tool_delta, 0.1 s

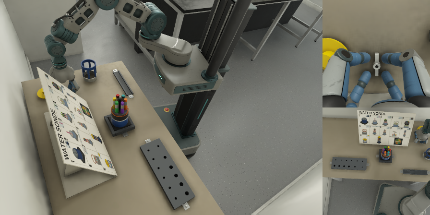R -353 801 725, 0 100 -1, 96 0 -28, 41, tips 0 -30 157, 29 0 157, 0 30 157, -30 0 157. Camera 819, 13 76 64, 99 -16 0

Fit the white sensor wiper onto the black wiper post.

R501500502500500500501t500502501i501500501m500499500r502500500
